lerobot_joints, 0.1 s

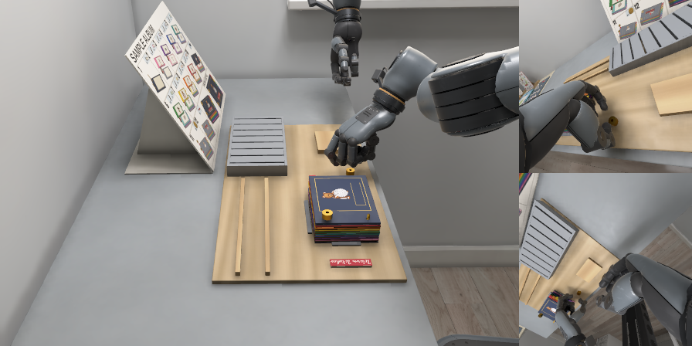R joints 38 90 -52 96 132 -71 87, 490 -330 150, -9 96 -26, 2 -26 -97, 15, tips 17 31 124, 25 63 125, 6 62 125, -13 40 66. L joints 69 11 -95 93 40 -97 136, 470 -109 34, 0 -1 -100, -85 -53 0, 12, tips 17 -26 108, 26 -66 109, 6 -44 75, -13 -40 67. Torso joints 672. Base. Camera 551 816 582, 10 -84 -53, -99 -11 -1
{"right_j1.pos": 37.8, "right_j2.pos": 89.8, "right_j3.pos": -52.3, "right_j4.pos": 95.8, "right_j5.pos": 131.6, "right_j6.pos": -70.8, "right_j7.pos": 87.4, "right_grip.pos": 16, "right_thumb_x.pos": 16.9, "right_thumb_y.pos": 30.8, "right_thumb_z.pos": 123.8, "right_index_x.pos": 24.9, "right_index_y.pos": 62.9, "right_index_z.pos": 124.9, "right_middle_x.pos": 5.6, "right_middle_y.pos": 62.4, "right_middle_z.pos": 124.7, "right_ring_x.pos": -13.1, "right_ring_y.pos": 40.0, "right_ring_z.pos": 66.2, "left_j1.pos": 69.4, "left_j2.pos": 10.5, "left_j3.pos": -95.1, "left_j4.pos": 92.5, "left_j5.pos": 39.7, "left_j6.pos": -97.5, "left_j7.pos": 135.5, "left_grip.pos": 13, "left_thumb_x.pos": 17.0, "left_thumb_y.pos": -26.3, "left_thumb_z.pos": 107.6, "left_index_x.pos": 25.7, "left_index_y.pos": -66.4, "left_index_z.pos": 109.0, "left_middle_x.pos": 5.6, "left_middle_y.pos": -44.0, "left_middle_z.pos": 75.0, "left_ring_x.pos": -13.1, "left_ring_y.pos": -39.9, "left_ring_z.pos": 66.6, "t1.pos": 671.8, "forward.pos": 0.0, "left.pos": 0.0, "turn_left.pos": 0.0}

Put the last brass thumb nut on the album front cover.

{"right_j1.pos": 37.8, "right_j2.pos": 89.8, "right_j3.pos": -52.3, "right_j4.pos": 95.8, "right_j5.pos": 131.6, "right_j6.pos": -70.8, "right_j7.pos": 87.4, "right_grip.pos": 16, "right_thumb_x.pos": 17.0, "right_thumb_y.pos": 30.7, "right_thumb_z.pos": 123.8, "right_index_x.pos": 25.2, "right_index_y.pos": 63.2, "right_index_z.pos": 124.9, "right_middle_x.pos": 5.6, "right_middle_y.pos": 62.1, "right_middle_z.pos": 124.7, "right_ring_x.pos": -13.3, "right_ring_y.pos": 39.9, "right_ring_z.pos": 66.5, "left_j1.pos": 69.3, "left_j2.pos": 10.4, "left_j3.pos": -95.3, "left_j4.pos": 92.2, "left_j5.pos": 39.6, "left_j6.pos": -97.2, "left_j7.pos": 135.5, "left_grip.pos": 13, "left_thumb_x.pos": 17.0, "left_thumb_y.pos": -25.7, "left_thumb_z.pos": 107.4, "left_index_x.pos": 26.0, "left_index_y.pos": -66.5, "left_index_z.pos": 109.5, "left_middle_x.pos": 5.6, "left_middle_y.pos": -44.0, "left_middle_z.pos": 74.7, "left_ring_x.pos": -13.3, "left_ring_y.pos": -39.9, "left_ring_z.pos": 66.1, "t1.pos": 671.8, "forward.pos": 0.0, "left.pos": 0.0, "turn_left.pos": 0.0}
